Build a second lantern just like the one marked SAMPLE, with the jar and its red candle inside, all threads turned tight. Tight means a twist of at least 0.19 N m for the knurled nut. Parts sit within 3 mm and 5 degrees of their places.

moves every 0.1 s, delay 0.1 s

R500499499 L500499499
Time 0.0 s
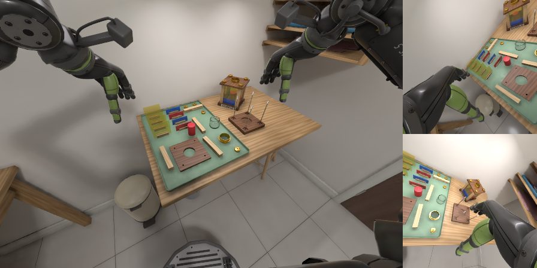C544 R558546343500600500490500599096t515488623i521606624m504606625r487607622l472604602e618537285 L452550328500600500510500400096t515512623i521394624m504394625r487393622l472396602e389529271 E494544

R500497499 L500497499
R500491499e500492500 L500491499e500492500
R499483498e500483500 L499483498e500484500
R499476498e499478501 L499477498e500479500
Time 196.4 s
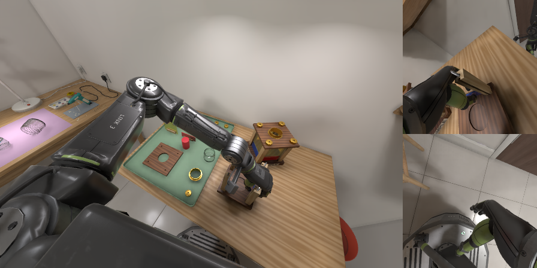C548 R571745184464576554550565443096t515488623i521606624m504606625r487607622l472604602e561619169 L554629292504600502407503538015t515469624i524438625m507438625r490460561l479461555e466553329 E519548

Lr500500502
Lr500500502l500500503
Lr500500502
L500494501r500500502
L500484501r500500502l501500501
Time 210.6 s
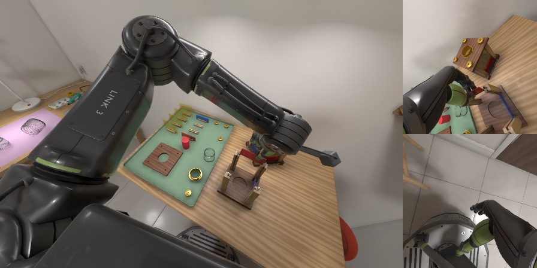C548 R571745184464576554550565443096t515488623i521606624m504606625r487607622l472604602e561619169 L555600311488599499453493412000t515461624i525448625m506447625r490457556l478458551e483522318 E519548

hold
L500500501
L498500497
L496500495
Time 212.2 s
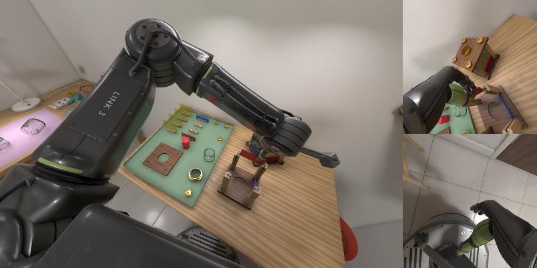C548 R571745184464576554550565443096t515488623i521606624m504606625r487607622l472604602e561619169 L556601311488599500454494412000t515461624i525448625m506447625r490457556l478458551e484523318 E519548

L500499499e501507503
Le498508504
L499500501499504499500
L500500502499507499500
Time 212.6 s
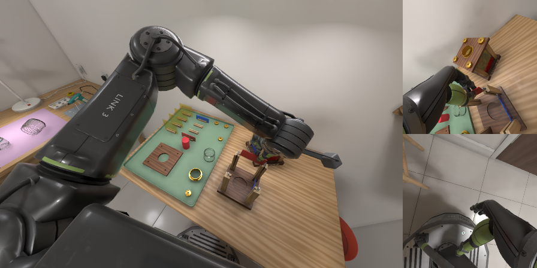C548 R571745184464576554550565443096t515488623i521606624m504606625r487607622l472604602e561619169 L556601311489599500455495411000t515461624i525448625m506447625r490457556l478458551e484526318 E519548

L500499501499506499500
L499500500500502499500
L499500500500496499500
L498500499499492499500
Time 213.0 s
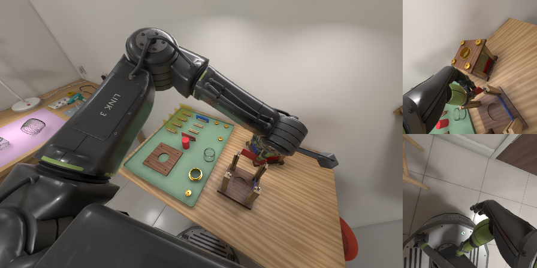C548 R571745184464576554550565443096t515488623i521606624m504606625r487607622l472604602e562619169 L556601311490599500450495414000t515461624i525448625m506447625r490457556l478458551e482526320 E519548

L498499499499493500500
L499500500500498500500
L500500501500504499500
L500500502500509499500
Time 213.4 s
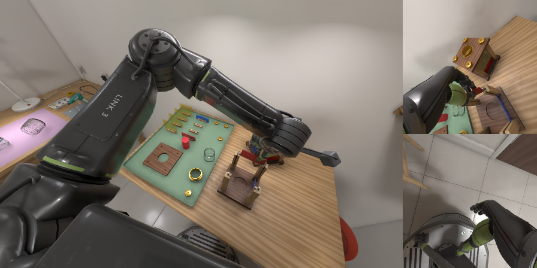C548 R571745184464576554550565443096t515488623i521606624m504606625r487607622l472604602e561619169 L556601311491600499455495411000t515461624i525448625m506447625r490457556l478458551e483527319 E519548

L499499502499507499500
hold
L498500499500495499500
L498500499500490499500
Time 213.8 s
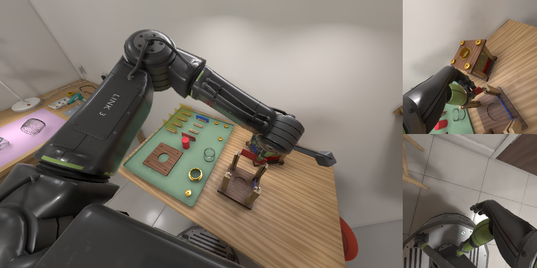C548 R571745184464576554550565443096t515488623i521606624m504606625r487607622l472604602e562619169 L556601311492600498450494414000t515461624i525448625m506447625r490457556l478458551e480527320 E519548

L498500499499493499500
hold
L499499502500505500500
L500499503500510500500
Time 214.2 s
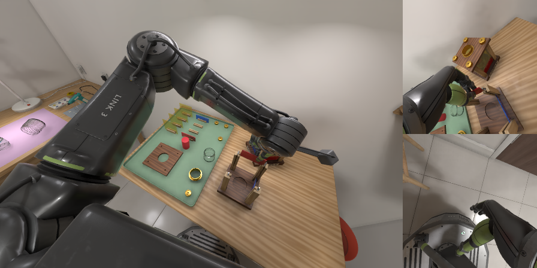C548 R571745184464576554550565443096t515488623i521606624m504606625r487607622l472604602e561619169 L556601311493600497456494410000t515461624i524448625m506447625r490457556l478458551e481528320 E519548

L500500502500508499500
L499500500499502499500
L498499500499494499500e503497498
L498499499500489499500
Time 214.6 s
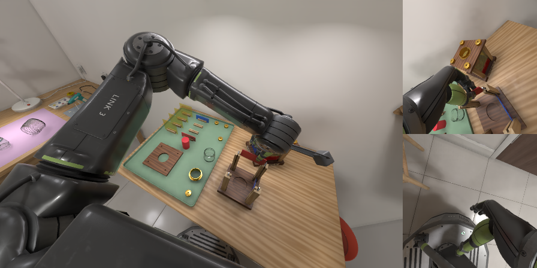C548 R571745184464576554550565443096t515488623i521606624m504606625r487607622l472604602e562619169 L556601311493600497450494414000t515461624i525448625m506448625r490457556l478458551e479528321 E519548

L498499499500492499500
L498500500
L498500501501503498500
L497500501502506497500
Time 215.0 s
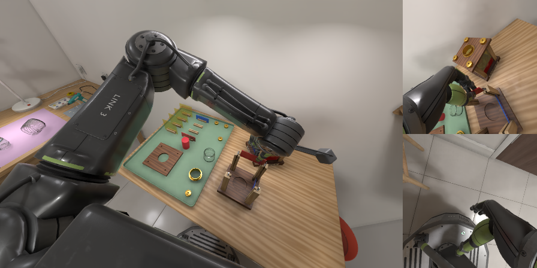C548 R571745184464576554550565443096t515488623i521606624m504606625r487607622l472604602e561619169 L556601311495600497457495410000t515461624i524448625m506447625r490457556l478458551e481528320 E519548

L497500500503504496500
L497500499503501496500
hold
hold
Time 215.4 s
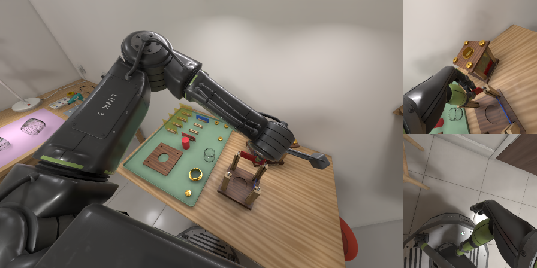C548 R571745184464576554550565443096t515488623i521606624m504606625r487607622l472604602e561619169 L555602311500600501453501412000t515461624i524448625m506447625r490457556l478458551e478528321 E519548

hold
L499502500
L498506500
L499515500
L499523501
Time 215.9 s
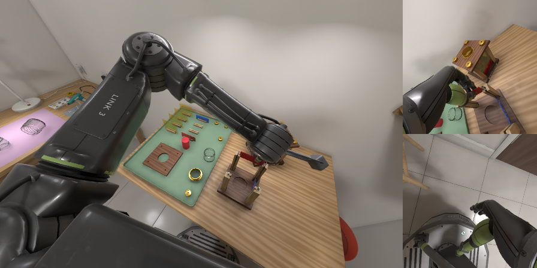C548 R571745184464576554550565443096t515488623i521606624m504606625r487607622l472604602e561619169 L555603311500600501453501412000t515461624i524448625m506447625r490457556l478458551e478529322 E519548

L499529501e508515502
L499530501e509516501
L499530500e508518501
L499530500
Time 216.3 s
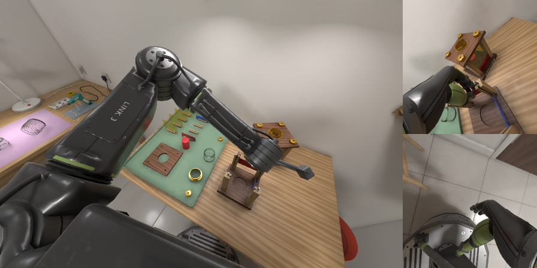C548 R571746184464576554550565443096t515488623i521606624m504606625r487607622l472604602e561619170 L555615311500600501453501412000t515461624i524448625m506447625r490457556l478458551e482536322 E519548

L499526500
L499521500e501521503
L499513500e499520503
L499508500e498515502
